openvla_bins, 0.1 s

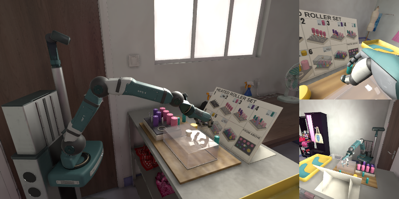R 294 138 882, 31 66 68, 85 12 -51, 21, tips 15 22 124, 15 72 125, 7 43 74. Base. Camera 550, -2 -95 -32

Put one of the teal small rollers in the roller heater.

141 135 122 135 138 128 54 128 128 128 128 128 128 128 128 128 128 128 128
